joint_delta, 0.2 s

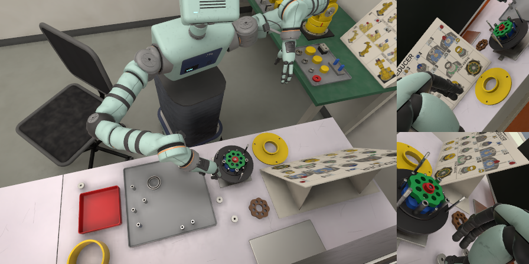R joints 85 72 -41 97 118 -79 13, 628 -204 138, 5 4 -100, 62 78 6, 19, tips 13 24 104, 20 56 106, 5 55 105. L joints 106 102 -39 139 133 -96 81, 419 209 241, 0 0 -100, -94 33 0, 81, tips 13 10 103, 18 -89 104, 3 -90 105. Torso joints 82. Base. Camera 827 -345 832, -45 23 -86, 45 90 1

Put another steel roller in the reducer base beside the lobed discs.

R444569520524501530504501t499499500i500500500m500500500 L501499500500500498501500 B500500500
